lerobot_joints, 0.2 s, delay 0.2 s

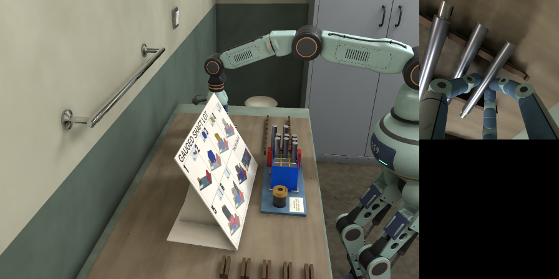R joints 27 67 39 3 67 81, 600 -324 39, 0 -1 -100, -33 -94 1, 9, tips 0 -22 147, 5 5 145, -7 6 145. Torso joints 280. Base. Camera 873 1107 750, -15 -87 -47, -98 18 -3
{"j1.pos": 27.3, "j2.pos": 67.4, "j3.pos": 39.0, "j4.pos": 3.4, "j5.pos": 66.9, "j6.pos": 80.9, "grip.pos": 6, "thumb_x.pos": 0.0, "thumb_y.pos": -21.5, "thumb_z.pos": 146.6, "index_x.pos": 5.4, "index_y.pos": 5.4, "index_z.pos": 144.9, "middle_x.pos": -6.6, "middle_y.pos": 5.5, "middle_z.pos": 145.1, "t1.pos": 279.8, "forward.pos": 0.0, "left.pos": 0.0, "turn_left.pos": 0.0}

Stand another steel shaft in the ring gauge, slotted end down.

{"j1.pos": 27.3, "j2.pos": 67.1, "j3.pos": 39.2, "j4.pos": 3.4, "j5.pos": 67.0, "j6.pos": 80.9, "grip.pos": 11, "thumb_x.pos": 0.0, "thumb_y.pos": 4.7, "thumb_z.pos": 132.6, "index_x.pos": -17.5, "index_y.pos": -13.0, "index_z.pos": 125.5, "middle_x.pos": 18.6, "middle_y.pos": -10.7, "middle_z.pos": 123.8, "t1.pos": 279.9, "forward.pos": 0.2, "left.pos": 0.1, "turn_left.pos": 0.0}
